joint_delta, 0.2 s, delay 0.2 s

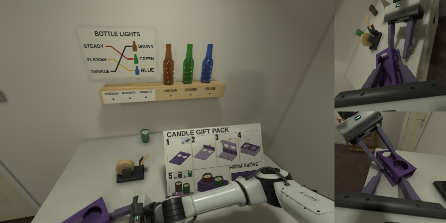R joints 47 35 -89 109 -152 21 22, 397 96 818, 30 82 -48, 94 -33 2, 66. L joints -12 51 -17 135 -141 49 -38, 401 156 847, 58 -49 -65, -81 -27 -52, 59. Torso joints 363. Base. Camera 154 -33 1361, 82 -32 -47, -36 -93 0

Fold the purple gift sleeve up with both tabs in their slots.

R509504494505515509502500 L507508510519510519513512 B500500500
